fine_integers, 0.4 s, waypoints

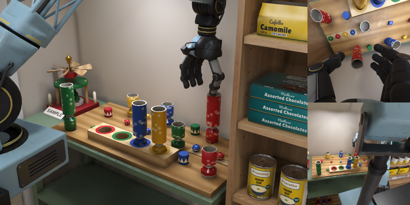R 759 -193 247, 0 4 -100, 42 91 4, 77, tips 0 -52 175, 30 49 178, 0 49 178, -30 49 178. Camera -440 -733 717, 79 48 -38, 52 -85 -1
75936,-19306,24680,-6662,-30631,-636,7739,0,-5161,17549,3034,4871,17767,0,4908,17775,-3034,4882,17781

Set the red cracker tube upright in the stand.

80655,-21574,23551,-6683,-30714,-566,7828,0,-5212,17549,3034,4913,17769,0,4951,17778,-3034,4925,17784
